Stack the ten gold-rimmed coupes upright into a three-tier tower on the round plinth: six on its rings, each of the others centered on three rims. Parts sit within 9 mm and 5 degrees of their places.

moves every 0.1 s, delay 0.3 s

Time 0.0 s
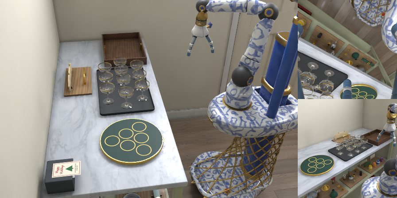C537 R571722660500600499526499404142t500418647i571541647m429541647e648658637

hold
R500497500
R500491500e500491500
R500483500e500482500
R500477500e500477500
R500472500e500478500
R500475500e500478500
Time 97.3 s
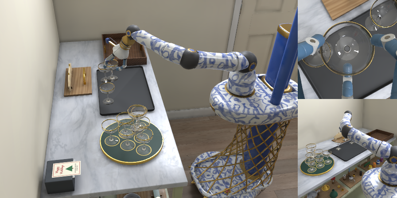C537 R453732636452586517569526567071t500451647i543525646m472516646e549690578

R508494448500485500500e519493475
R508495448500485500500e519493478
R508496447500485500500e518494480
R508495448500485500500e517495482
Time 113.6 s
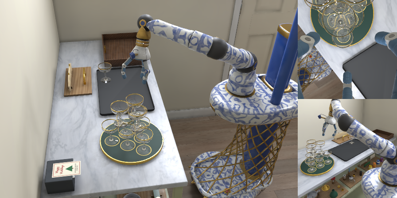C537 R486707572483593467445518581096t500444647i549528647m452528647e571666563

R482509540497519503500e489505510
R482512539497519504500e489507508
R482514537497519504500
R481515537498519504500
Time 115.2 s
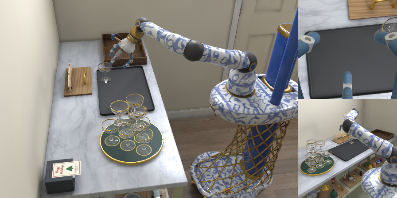C537 R456727635442582498539530587096t500444647i549528647m452528647e552680580

R482519544502515504500e486522524
R483519542501509503500e487518531
R485516536501504502500e489515533
R490511526e493512525
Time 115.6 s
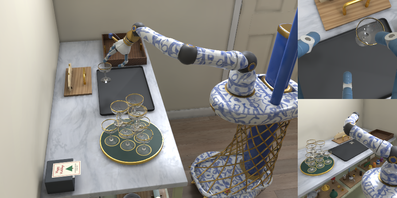C537 R449734653439578515559531575096t500444647i549528647m452528647e546689586

R494507516e496508516
R497503507500500501500e498502508
R498501502
hold
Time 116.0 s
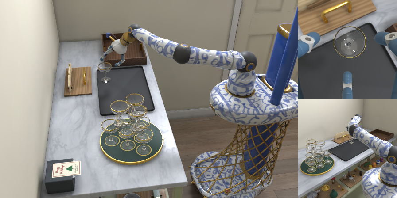C537 R444740667439577519563532571096t500444647i549528647m452528647e542695599

hold
R500505500
R498511500
R496521501
R494529502
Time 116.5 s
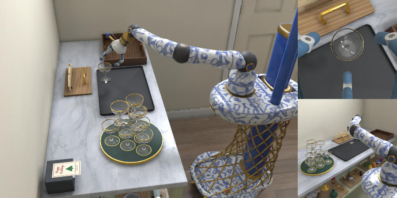C537 R443741668439577519562532571096t500444647i549528647m452528647e541696601

R491532503
R488532503e497522513
R489523503e497518514
R492513502e499513509
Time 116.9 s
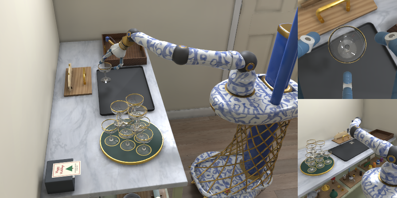C537 R442749669439577519562532571096t500444647i549528647m452528647e541700602

R497505501e499504505
R499502500e500502501
hold
hold
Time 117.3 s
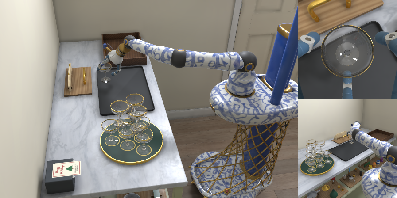C537 R437759670439577519563532571096t500444647i549528647m452528647e540707608

Rt500502500i498499500m503498500
Rt500508500i493496500m507496500
Rt500511500i490494500m510494500
Rt500510500i490494500m510494500
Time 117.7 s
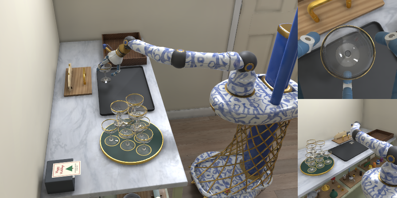C537 R437759670439577519562532571096t500444647i549528647m452528647e540707608

Rt500511500i494496500m510494500
Rt500499500i502501500m510494500
Rm510494500
Rm510494500
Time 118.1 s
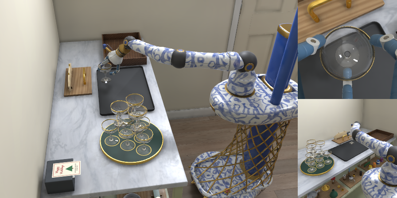C537 R437759670439577519562532571077t500453647i541524647m462522647e540707608

Rt500503500i497498500m501499500
Rt500508499i491495499m504498498
Rt500512498i486492498m509495496
Rt500511498i487491498m512493495
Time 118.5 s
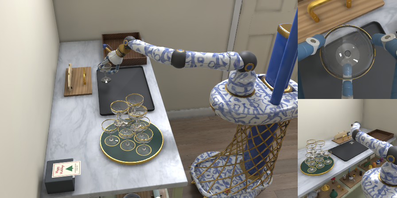C537 R437759670439577519562532571072t500451647i544525647m472516647e540707608

hold
hold
R500494500
R500486500
R502474500
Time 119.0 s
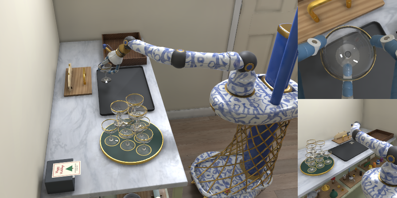C537 R437759670439577519562532571069t500454646i541525647m472517646e540707608

R503463499
R505452493500499500500
R508449486500498500500e506473485
R512451475500495500500e507474476
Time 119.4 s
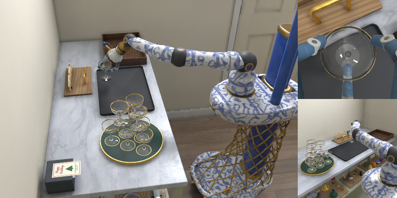C537 R437754670439577519562532571069t500454646i541525647m472517646e540704608

R514457467500493500500
R516463459500491500500
R517470454500490499500e514477465
R517476451500490499500e516482463
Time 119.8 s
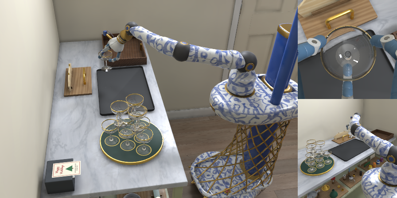C537 R440734664438576517560532573069t500454646i541525647m472517646e542693602

R517480450500490499500e518484464
R518483448500490499500e520484465
R518485448500490499500e521486466
R517486447500490500500e522487468
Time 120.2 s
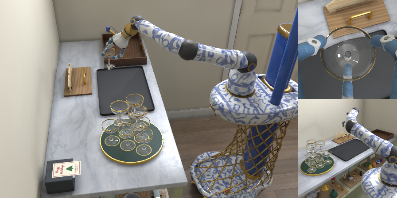C537 R447721646436576509549532581069t500454646i541525647m472517646e548684587

R517486447500490500500e523487470
R518487446500489499500e524488473
R518486447500489499500i488490498m510494497e524489475
R517486448500490500500e525491477
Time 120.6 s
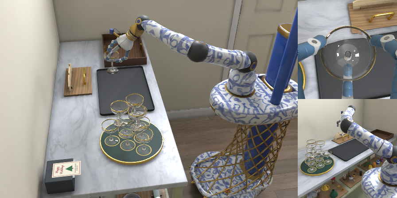C537 R454715624435576499537532587069t500454646i541525647m472517646e557677572

R517486447500490500500e526491478
R517486447500489499500e525492481
R518486447500489499500e524493482
R517486448500490500500e524494483
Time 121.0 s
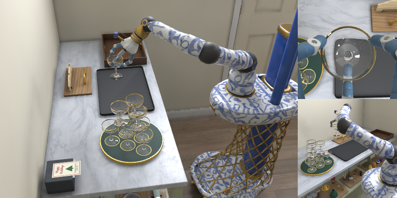C537 R461709601436576490524532592069t500454646i541525647m472517646e567673561

R517487448500490500500e524494485
R517487447499490500500e523495487
R517487448499492500500e523497487
R518489447500494500500e523500486
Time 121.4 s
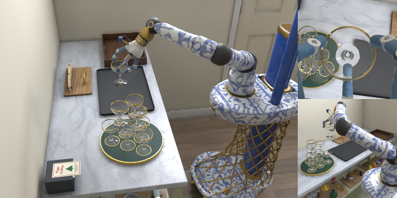C537 R469703576438576480508532595069t500454646i541525647m472517646e580669551

R518491447500496500500e523502485
R516495452e520505486
R513500460e517506488
R509504474e511506491
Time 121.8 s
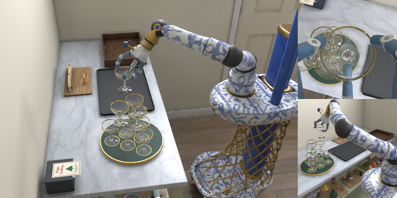C537 R475698557440576474499532595069t500454646i541525647m472517646e588669546

R505507486
R502505495
hold
hold
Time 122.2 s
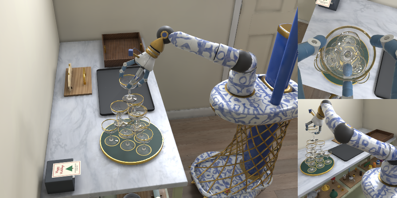C537 R481698540441576473497532595069t500454646i541525647m472517646e595671541

hold
R500502501
R500505501
R501509500
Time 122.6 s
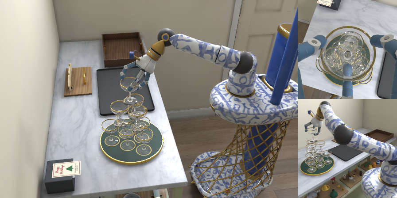C537 R481699538441576473497532595069t500454646i541525647m472517646e596672540

R501510500
R501509500
R500506501
R500503501
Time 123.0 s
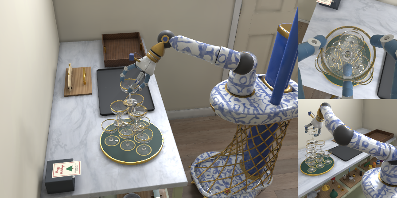C537 R482702538441576473497532595069t500454646i541525647m472517646e596673540

hold
hold
Rt500508499i491493499m507495498
Rt500503500i497498500m502498500
Rt500499500i500501500m499500500
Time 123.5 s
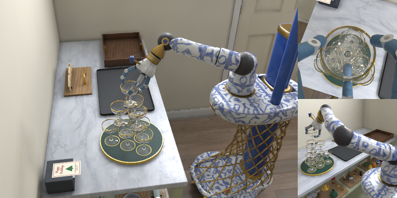C537 R482704538441576473497532595070t500453647i542525647m472517646e597673539

Rt500499500i501501500m499501500
Rt500498500i501501500m498501500
Rt500498500i502501500m498502500
Rt500495500i505502500m494504500
Rt500490500i509505500m484509500
Rt500493500i507503500m483509500
Rt500497500i503501500m487507500
Ri499499500
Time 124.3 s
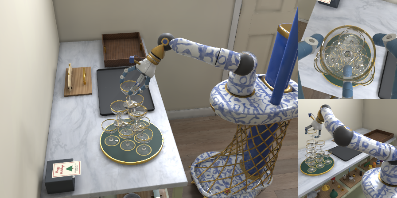C537 R482705538441576473497532595080t500448647i546527647m467520646e597673539

Ri498498500
hold
Ri499499500
R500500500
hold
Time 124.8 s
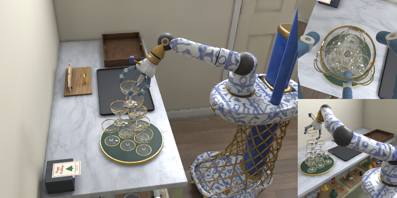C537 R482705538441576473497532595097t500443647i550529647m452528647e597673539

hold
R503496502
R507491504
R513484506
R520478509e514490501
R530474514e522488501
R538474518e529486501
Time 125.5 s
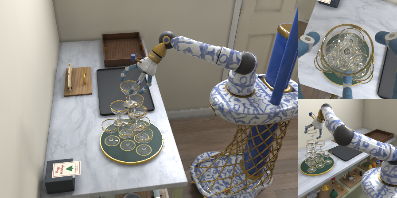C537 R483702540441576473497532595097t500443647i549528647m452528647e598672539

R544478521e534486501
R546484522e536488501
R542488521e533492502
R537491518e527495502
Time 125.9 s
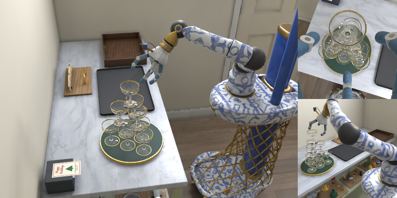C537 R499691547440575472497533594097t500443647i549528647m452528647e611666540

R526493513
R516496507
R507499503
hold
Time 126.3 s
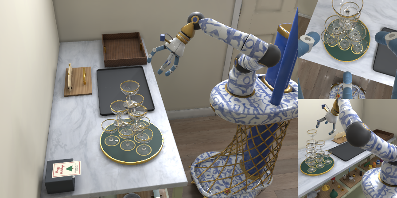C537 R514687554440575472497533594097t500443647i549528647m452528647e622664540

hold
hold
hold
hold
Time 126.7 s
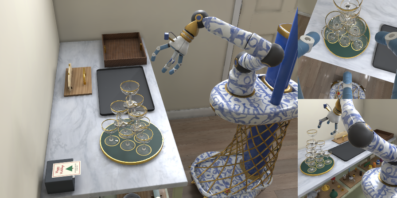C537 R517687555441576472497532595097t500443647i549528647m452528647e625663540

hold
hold
hold
hold
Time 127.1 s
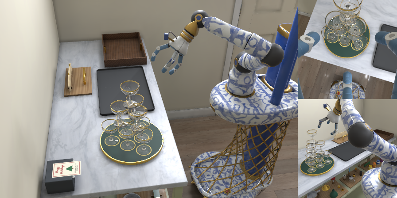C537 R517687555441576472497532595097t500443647i549528647m452528647e625663540

hold
hold
hold
hold
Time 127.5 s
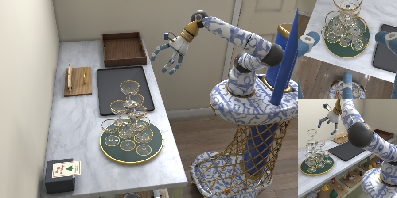C537 R517687555441576472497532595097t500443647i549528647m452528647e625663540

done
